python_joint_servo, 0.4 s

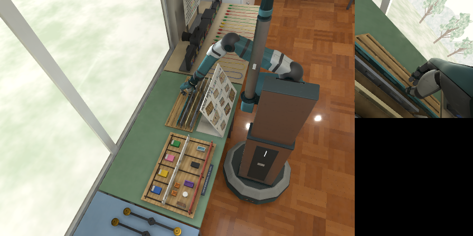R joints -86 63 90 -7 -6, 91 612 885, 6 -6 -100, -1 100 -6, 14, tips 15 32 125, 21 61 125, 4 61 125. Torso joints 797. Base. Camera -917 125 2203, 49 30 -82, 36 -93 -12
arm.servo_j([-1.502, 1.102, 1.575, -0.122, -0.099])
arm.gripper.move(0.014)
arm.move_thumb(0.015, 0.032, 0.125)
arm.move_index(0.021, 0.061, 0.125)
arm.move_middle(0.004, 0.061, 0.125)
torso.move(0.797)
base.move(0.000, 0.000, 0.000)

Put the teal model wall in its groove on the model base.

arm.servo_j([-1.490, 1.132, 1.550, -0.129, -0.108])
